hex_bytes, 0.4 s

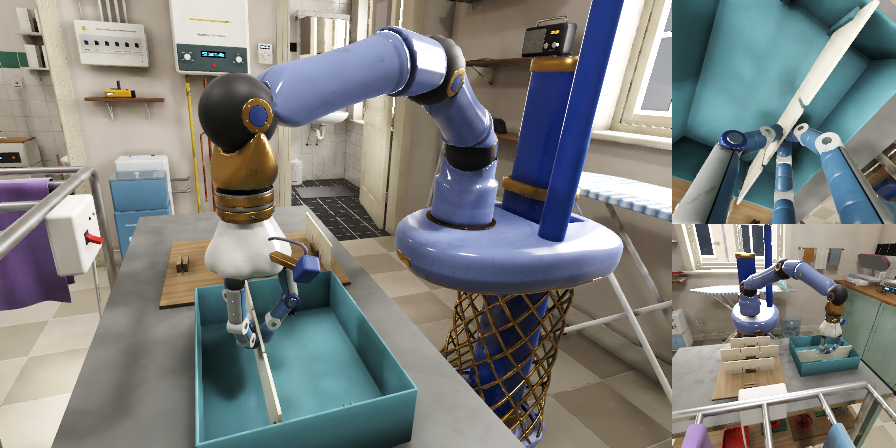R -87 281 380, 2 100 0, -95 2 -33, 0, tips 0 -10 146, 5 3 145, -5 3 146. Base. Camera 353, 1 34 94, 100 -3 0

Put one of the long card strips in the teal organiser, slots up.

800803893800800800E69800800800800800800800800800800800800
